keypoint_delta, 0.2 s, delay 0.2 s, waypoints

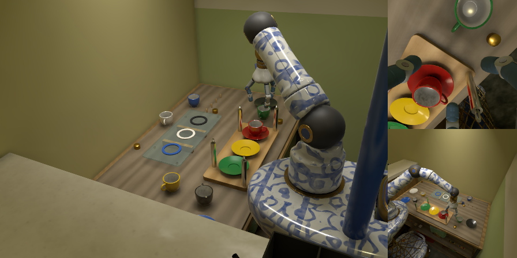R 239 686 1290, -1 100 -1, 92 0 -38, 78, tips 0 -49 147, 40 23 147, -40 23 147. Base. Camera 839, -4 53 85, 100 7 0

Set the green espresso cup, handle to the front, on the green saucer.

R520538574496500506503501499t500501500i502501500m499501500 B500500500
